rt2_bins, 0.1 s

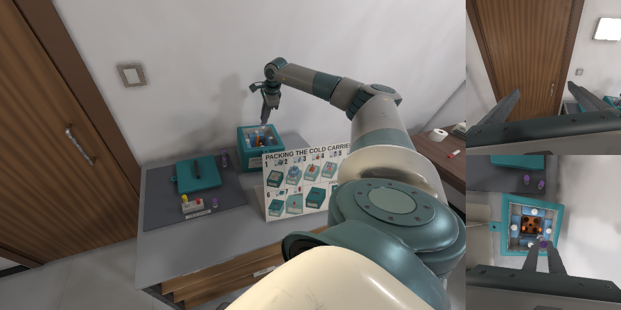R 608 -661 1074, 19 -11 -98, 83 -51 22, 20. L 436 471 1555, 89 -36 -27, -32 -93 20, 128. Base. Head -40 44. Camera 116 -53 1570, 55 -46 -70, -64 -77 0

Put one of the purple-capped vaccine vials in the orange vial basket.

0 129 128 125 128 128 128 223 128 128 128 128 128 128 0 128 128 128 128 128
